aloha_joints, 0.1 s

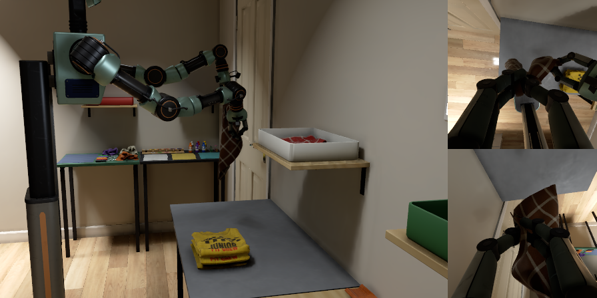R joints 50 -11 55 17 -84 -151, 711 -30 1154, 28 45 -85, -92 37 -11, 0, tips 0 -2 146, 12 4 146, -12 4 147. L joints 72 -13 45 -2 -106 94, 712 87 1293, 17 -8 -98, -14 -99 6, 0, tips 0 1 144, 12 -2 146, -12 -2 146. Torso joints 930. Base. Camera -34 -1642 1413, 38 91 -18, 92 -38 1
[1.253, -0.234, 0.777, -0.030, -1.845, 1.643, 0.00, 0.000, 0.001, 0.144, 0.012, -0.002, 0.146, -0.012, -0.002, 0.146, 0.876, -0.198, 0.955, 0.293, -1.474, -2.640, 0.00, 0.000, -0.002, 0.146, 0.012, 0.004, 0.146, -0.012, 0.004, 0.147, 0.930, 0.000, 0.000, 0.000]

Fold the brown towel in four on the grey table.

[1.253, -0.221, 0.772, -0.017, -1.836, 1.769, 0.00, 0.000, -0.021, 0.129, 0.012, 0.016, 0.136, -0.012, 0.017, 0.135, 0.909, -0.196, 0.945, 0.257, -1.515, -2.654, 0.00, 0.000, 0.023, 0.129, 0.012, -0.015, 0.136, -0.012, -0.019, 0.135, 0.930, 0.000, 0.000, 0.000]
